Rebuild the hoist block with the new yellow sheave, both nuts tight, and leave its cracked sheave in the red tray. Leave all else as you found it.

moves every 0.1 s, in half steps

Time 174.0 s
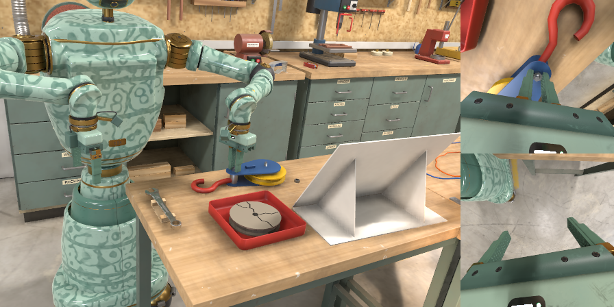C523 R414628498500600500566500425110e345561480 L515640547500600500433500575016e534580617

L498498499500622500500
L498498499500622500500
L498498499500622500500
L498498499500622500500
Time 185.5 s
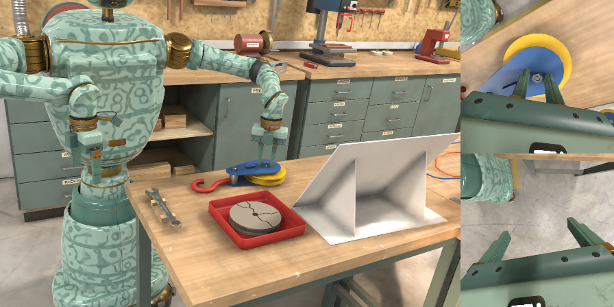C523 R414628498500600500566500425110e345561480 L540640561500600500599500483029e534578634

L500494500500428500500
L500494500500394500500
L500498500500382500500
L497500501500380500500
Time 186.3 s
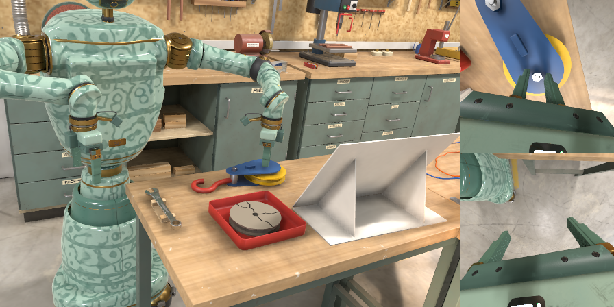C523 R414628498500600500566500425110e345561480 L540639561500600500511500599029e534576634

L500498500500382500500
L500498500500382500500
L497500501500380500500
L499500502500380500500
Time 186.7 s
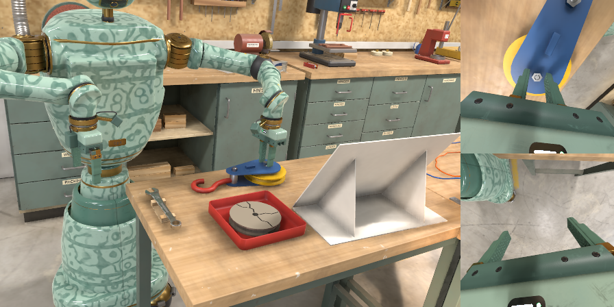C523 R414628498500600500566500425110e345561480 L540639561500600500431500573029e534575633

L499500502500380500500
L500498500500380500500
L500498500500380500500
L500500500500382500500
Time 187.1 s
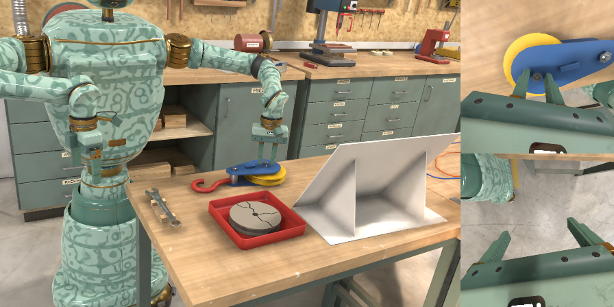C523 R414628498500600500566500425110e345561480 L541639561500600500400500505029e534574633

L497500501500382500500e501490496
L498498499500380500500
L499498502499380502500
L499500502499380502500
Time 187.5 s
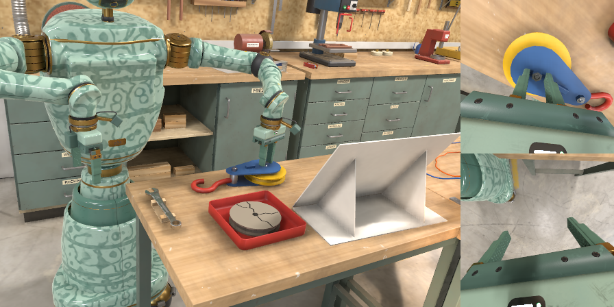C523 R414628498500600500566500425110e345561480 L540639561500600500441500419029e535572633

L499500502500382500500
L500498500500382500500
L500498500500380500500
L500500500500406500500
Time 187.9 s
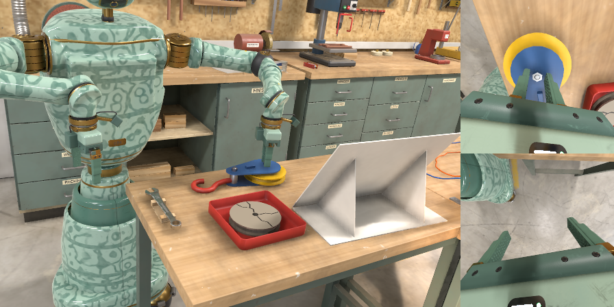C523 R414628498500600500566500425110e345561480 L541639561500600500522500402029e535572633

L497500501500454500500
L498498499500488500500
L500498500
hold
L499498502500500500471
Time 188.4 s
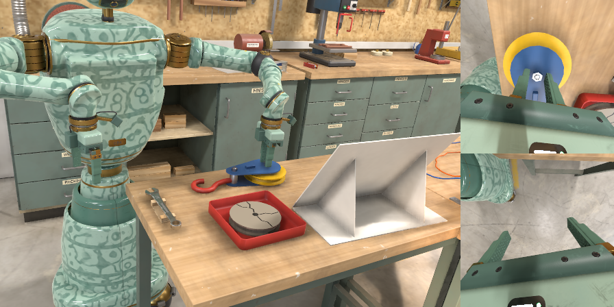C523 R414628498500600500566500425110e345561480 L540639561500600500533500406029e535571633

hold
hold
L500500500
L500500500500526500500
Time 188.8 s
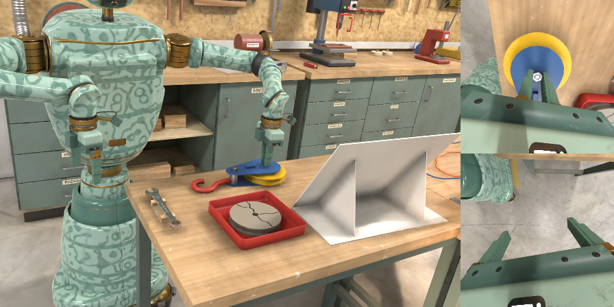C523 R414628498500600500566500425110e345561480 L540639561499600500533500406016e535571633

L500500500498572499500
L500500500498608499500e500498500
L500500500500618500500
L500500500500618500500
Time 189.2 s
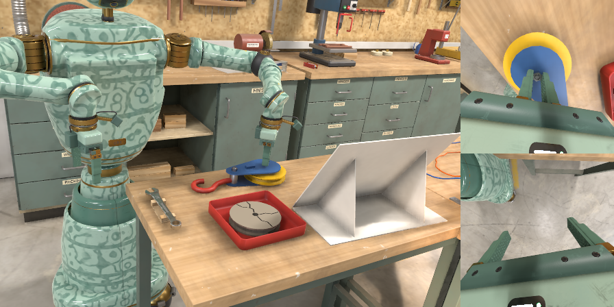C523 R414628499500600500566500425110e345561480 L540639561500600500468500405016e535571633

L500500500500620500500
L500500500500620500500
L500500500498620499500
L500500500498620499500
